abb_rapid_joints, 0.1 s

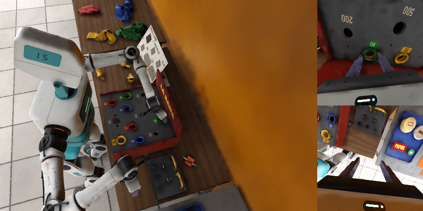R joints 121 69 -98 104 -74 108 7, 400 -370 328, 0 0 -100, 49 -87 0, 80. L joints 99 17 -112 87 -99 77 -70, 548 115 123, 25 20 -95, -63 78 0, 56. Torso joints 360. Base. Camera 471 -649 1400, 3 56 -83, 100 3 6
T_ROB_R: MoveAbsJ [121.1,69.3,-97.6,103.9,-73.5,108.1,7.0], vmax, fine, tool0;
T_ROB_R: g_MoveTo 80.1;
T_ROB_L: MoveAbsJ [98.7,17.3,-112.4,86.8,-98.8,76.6,-69.6], vmax, fine, tool0;
T_ROB_L: g_MoveTo 56.3;
Set_torso [359.8];
Set_base [0.0,0.0,0.0];

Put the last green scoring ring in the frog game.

T_ROB_L: MoveAbsJ [98.6,17.3,-112.4,86.8,-98.9,76.5,-69.5], vmax, fine, tool0;
T_ROB_L: g_MoveTo 46.3;
